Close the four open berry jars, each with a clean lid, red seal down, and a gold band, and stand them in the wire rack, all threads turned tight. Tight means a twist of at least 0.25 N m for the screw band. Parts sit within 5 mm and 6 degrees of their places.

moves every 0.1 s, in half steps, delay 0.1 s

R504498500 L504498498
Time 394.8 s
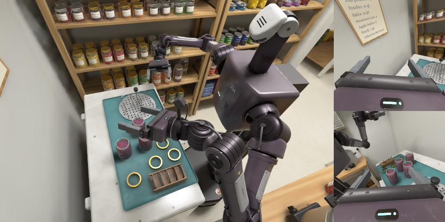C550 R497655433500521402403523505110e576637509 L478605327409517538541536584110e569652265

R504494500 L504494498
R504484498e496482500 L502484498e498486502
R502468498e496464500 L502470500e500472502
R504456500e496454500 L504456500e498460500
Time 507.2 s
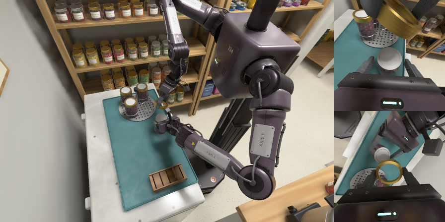C550 R502669395469591471460460417073e503564474 L504694390465560572589499545088e577627287

R514580479534492467500 L493536515546500525500
R513566485528494474500 L497530508529500518500
R510544495519496482500 L502520502
R506520504509498491500 L504512504
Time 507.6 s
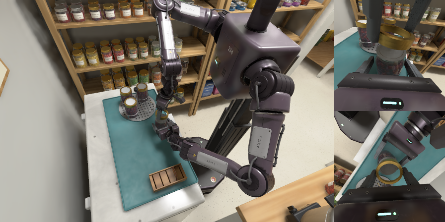C550 R504684391489599490459487410073e499570458 L503701392458534584589500545088e581635292

L502506506500500500460
R502498506 L502502504500500500460
L502500502500500500460
L500500500
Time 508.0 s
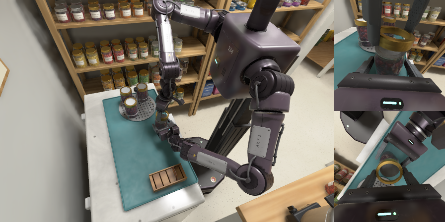C550 R504685391492599493459490409073e499572455 L503703393458534584590500545088e581636293

L500500500
L500500502500500500460
L502500502498500500490
L502500502498500500490
L502500502500500500490
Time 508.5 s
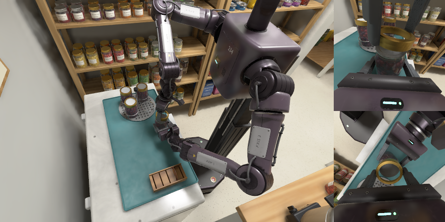C550 R504685391492599493459490409073e499572455 L503703392458534584590500545075e581636293

hold
hold
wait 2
R500508500
R500514500
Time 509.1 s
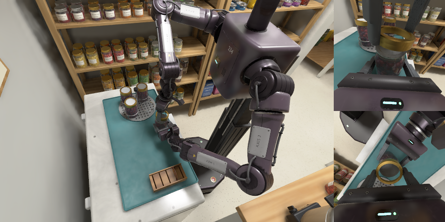C550 R504685391492599493459490409073e499572455 L503703392458533584590500545075e581636293

R502516500
R502514502
R500508502502500498500
R500502500
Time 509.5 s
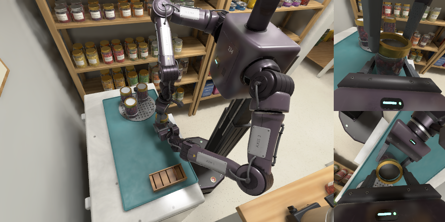C550 R504689391492599493459490409073e499574454 L503703392458533584590500545075e581636293

R500500498504500496500
R500502500506500494500
R500504502507500491500
R502504502509500491500
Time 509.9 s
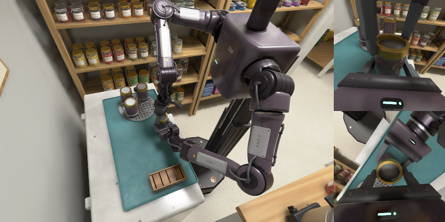C550 R503690390496600497458495409073e499575452 L503703392458533584589500545075e581636293

R502504502
R502504504
R502504502
R502504504
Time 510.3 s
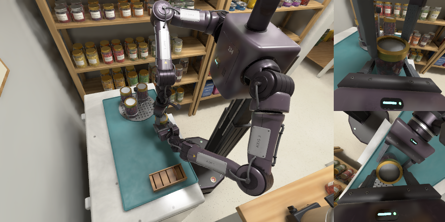C550 R504691390500600500458500409073e499576450 L503703392458534584589501545075e581636293

hold
hold
R502504504500548500500
R502504504500596500500
R502504504500610500500
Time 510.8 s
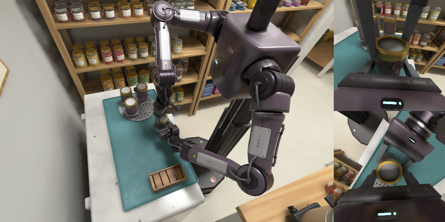C550 R504691390499600500446500416073e499578450 L503703392458533584589501545075e581636293

R502504504500612500500
R502504504500612500500
R502504502500612500500
R502504502498614500500
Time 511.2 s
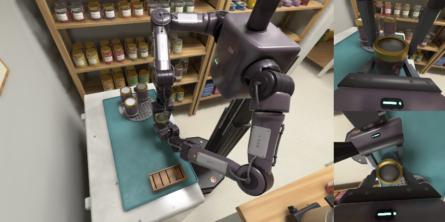C550 R504691390500600501401500484073e498586454 L503703392458533584589501545075e581636293

R502504502498614500500
R502504502500612500500e501530512
R502504502500612500500 Le492496501
R502504502500614500500e502518502
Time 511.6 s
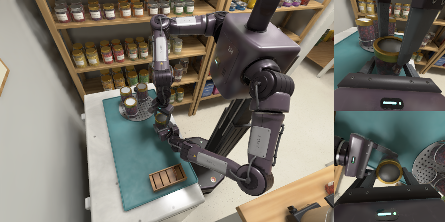C550 R504691390500600501423500564073e498593457 L503703392458534584589501545075e581636293

R502504502498612500500e502514500
R502504502500612500500e500502500
R500504502500614500500e500502502
R500504502500614500500e500506504
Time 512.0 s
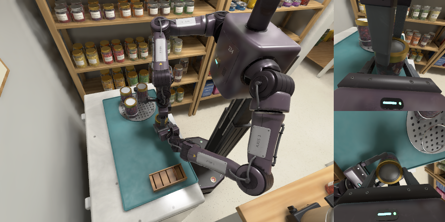C550 R504692390501600500498500600073e498595458 L503703392458534584589501545075e580635293

R500504502500612500500e500504502
R500504502500612500500e500502500
R500504502500612500500e500502500
R500504502500614502500e502508496
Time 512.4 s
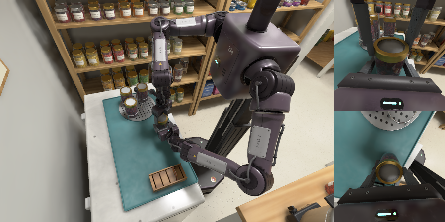C550 R504692390501600500574500567073e498596458 L503703392458534584589500545075e580635293

R500504502500614500500e502508496
R500504502500612500500e500500500
R500504504500612502500e500500498
R500504504500612500500e500500500
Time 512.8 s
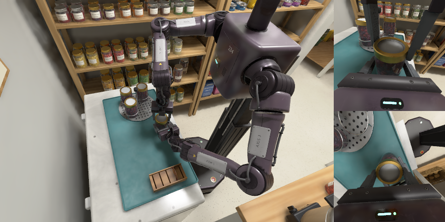C550 R504692390500600500599500489073e498596458 L503703392458534584589501545075e580635293

R500504504500606500510e500500500
R500504504500566502500
hold
R500504504500504500500
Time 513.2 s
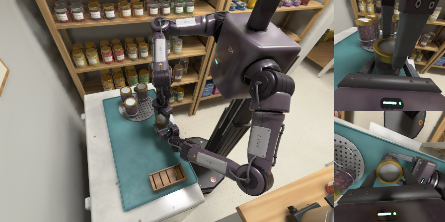C550 R504692390500600500569500427073e498596458 L503703392458534584589501545075e580635293

hold
R502498502
R502498502500492500500
R502498502500456500500
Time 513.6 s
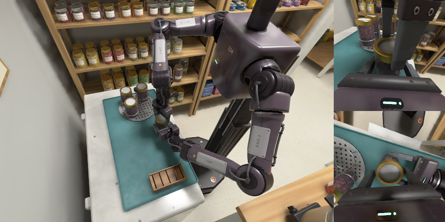C550 R504693390500600500567500426083e498596458 L503703392458534584589500545075e580635293

R502498502500416502500e497472490
R502498502500398502500
R502498502500396500500
R502498504500396500500
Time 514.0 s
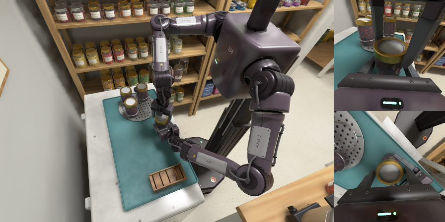C550 R504693390499600500596501471083e498592456 L503703392458534584589500545075e580635293

R502498504500394500500e499466484
R502498504500394500500
R500498502500396500500
R502498502500396500500e504466478
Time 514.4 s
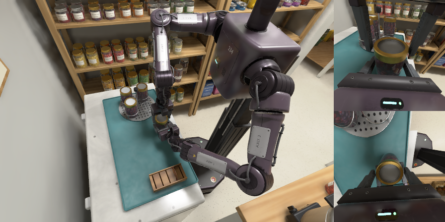C550 R504692390500600500587500549083e498585453 L503703392458534584589500545075e580635293

R502498504500396500500
R502498504500394500500
R502498504500394500500e508466475
R502498502500396500500
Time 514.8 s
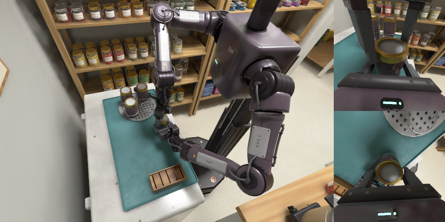C550 R504692390500600500525500597083e499578449 L503703392458534584589500545075e580635293

R500498502498396500500
R502498504498396500500
R502498504500396500500e509480481
R502498502500394500500e505486490
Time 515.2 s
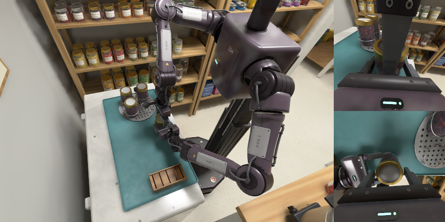C550 R504692390500600500448500585083e501570444 L503703392458534584589500545075e580635293

R500498502500402500481e502496496
R502498502500440500500
hold
R502498504498498500500
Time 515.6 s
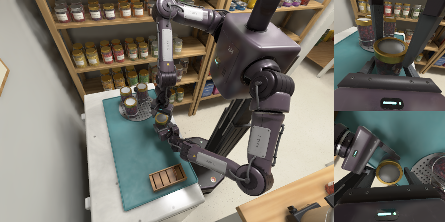C550 R504692390500600500406500535083e502569442 L503703392458534584589500545075e580635293

hold
R502498504500500500500
R502498504500508500500 L502498504
R502498502500544500500
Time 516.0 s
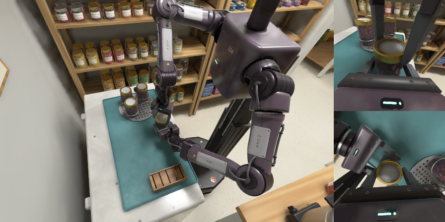C550 R504692390500600500406500534073e502568443 L503703392458534584589501545075e580635293

R502500502500582500500
R502500502500598500500
R502498502500602500500
R502498502500604500500
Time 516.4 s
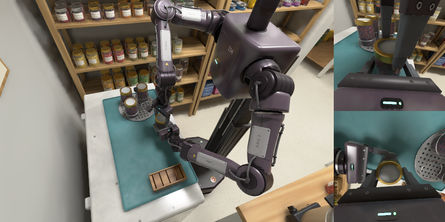C550 R504692390500600500435500576073e500574447 L503703392458534584590500545075e580635293

R502498502500604502500
R502498502500602502500e495528514
R502498500498602500500
R502498500498602500500
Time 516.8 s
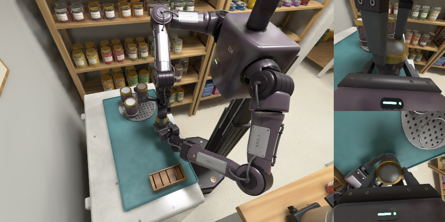C550 R504692390500600501509499600073e498581451 L503703392458534584590500544075e580635293

R504498502500602500500
R502498500498602500500e499528512
R502498500498602500500
R502498500498602500500
